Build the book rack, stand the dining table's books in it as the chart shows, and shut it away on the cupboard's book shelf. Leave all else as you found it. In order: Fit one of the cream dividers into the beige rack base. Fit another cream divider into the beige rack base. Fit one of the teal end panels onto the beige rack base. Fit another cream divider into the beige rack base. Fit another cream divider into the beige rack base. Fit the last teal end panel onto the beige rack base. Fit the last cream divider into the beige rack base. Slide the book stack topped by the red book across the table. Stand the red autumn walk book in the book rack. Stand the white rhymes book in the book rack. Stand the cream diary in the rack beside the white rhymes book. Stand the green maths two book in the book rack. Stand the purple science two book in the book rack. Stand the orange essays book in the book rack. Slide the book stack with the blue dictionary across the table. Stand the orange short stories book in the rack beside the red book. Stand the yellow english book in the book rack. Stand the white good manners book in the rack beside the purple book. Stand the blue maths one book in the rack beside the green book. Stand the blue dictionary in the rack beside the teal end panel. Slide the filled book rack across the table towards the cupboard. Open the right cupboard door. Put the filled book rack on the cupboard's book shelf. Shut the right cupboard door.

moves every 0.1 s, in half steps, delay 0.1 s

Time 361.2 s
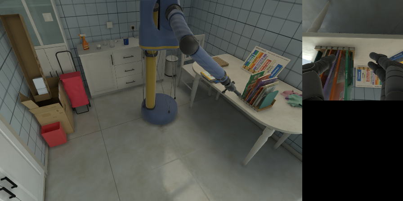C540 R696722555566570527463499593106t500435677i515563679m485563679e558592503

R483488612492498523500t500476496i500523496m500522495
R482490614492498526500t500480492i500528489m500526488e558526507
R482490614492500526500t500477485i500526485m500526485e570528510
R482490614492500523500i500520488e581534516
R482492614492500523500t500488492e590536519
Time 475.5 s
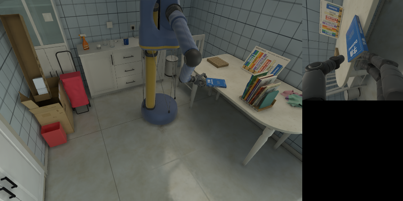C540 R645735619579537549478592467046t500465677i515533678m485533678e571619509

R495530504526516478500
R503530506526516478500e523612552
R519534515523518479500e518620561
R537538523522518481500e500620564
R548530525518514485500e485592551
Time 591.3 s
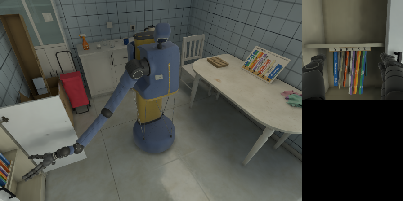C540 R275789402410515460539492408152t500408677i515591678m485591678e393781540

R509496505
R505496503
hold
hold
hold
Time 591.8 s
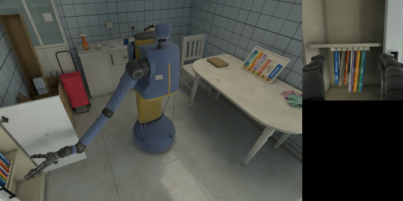C540 R278789403410515460539492408152t500408677i515591678m485591678e394782541

R538504526503500499500
R577512550504498497500
R595518563504498497500
R595516560504498497500
R595518560505498498500
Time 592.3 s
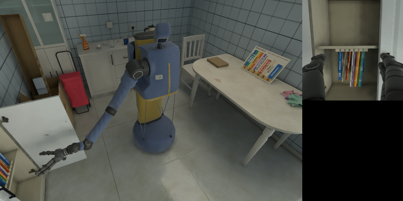C540 R292792413410518459540494409152t500408677i515591678m485591678e400785552

R595518560505498498500
R595518560505498498500
R593518559505498498500
R595518560505498498500
R595518560504498497500
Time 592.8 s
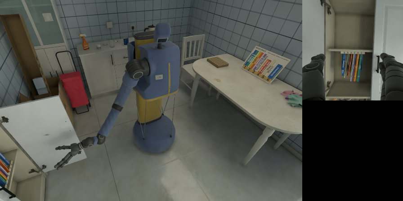C540 R317798428412522458542498409152t500408677i515591678m485590678e412790571

R594516562504498497500
R591514567504498500500
R588510572504496500500
R582508578503494499500
R575504583500492500500
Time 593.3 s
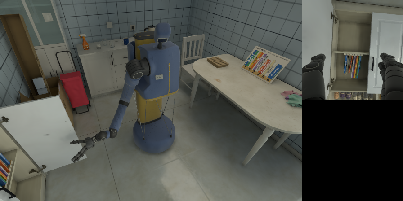C540 R340802446414525456545500411152t500408677i515591678m485591678e428791590

R570502588499490502500e529460615
R563500584499490502500e503448612
R554500576500492500500e495446598
R537500553500494500500
R521500528
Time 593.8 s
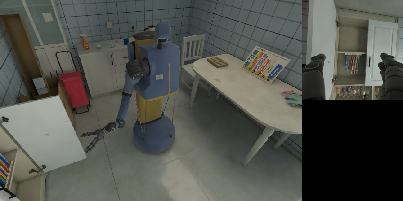C540 R356802467417525450552500414152t500408677i515591678m485590678e433780617

R508498509
hold
hold
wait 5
R478498538
R455498576e460436574
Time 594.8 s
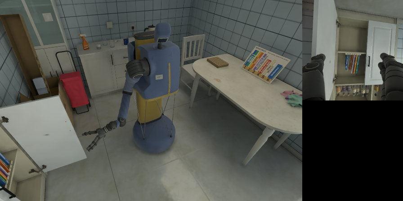C540 R357802469418525449552500415152t500408677i515591678m485590678e434777622

R445498593e435410587
R449498586e421406575
R442498575e429414561
R425498559e459438544
R411496523e462466515
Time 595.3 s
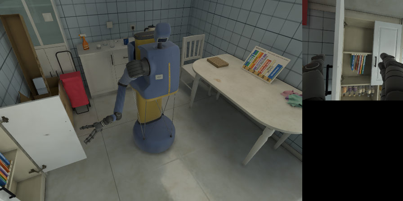C540 R346803488418525449553500415152t500408677i515591678m485591678e420757640

R405498485
R423496445
R452496422500498500500
R489496409
R523494403500496500500
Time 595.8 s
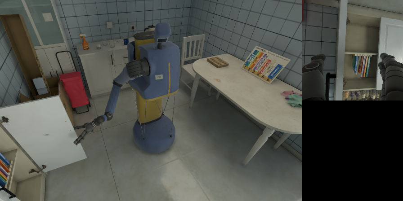C540 R324803483418525448553500415152t500408677i515591678m485590678e407756634

R541496395500494500500e487552421
R541496390500492500500t500502500e482548418
R535498389502492501500t500501500e480544418
R530498390502490501500e480540418
R522496388500490500500e474532416
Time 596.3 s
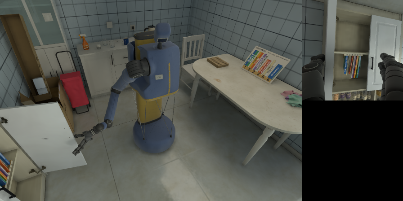C540 R331803456421525444557500418152t500409677i515591678m485590678e403768614

R516496390500490500500e470526414
R506496388500492500500
R497496388501494498500
R487498389
R481496391
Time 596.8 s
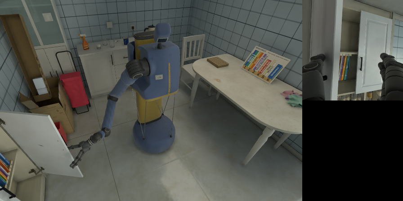C540 R334803427425524439563500422152t500408677i515591678m485590678e397776590

R473496393
R465496395500502500500
R459496397
R453496400500502500500
R446496405500502500500
